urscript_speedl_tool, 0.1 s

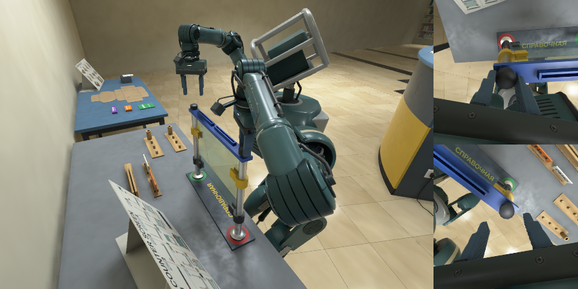R -95 276 858, 2 100 -1, -98 2 19, 56. L 79 331 520, 0 100 -1, -17 1 99, 32. Base. Camera 721, 0 52 85, 100 0 0

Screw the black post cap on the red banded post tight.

speedl(in_tool([0.000, 0.000, 0.000, 0.00, 0.00, 0.00]), a=5) # right
rq_move(126) # right
speedl(in_tool([0.000, -0.012, -0.001, -0.07, 0.01, 2.06]), a=5) # left
rq_move(191) # left
set_base([0.000, 0.000, 0.00])
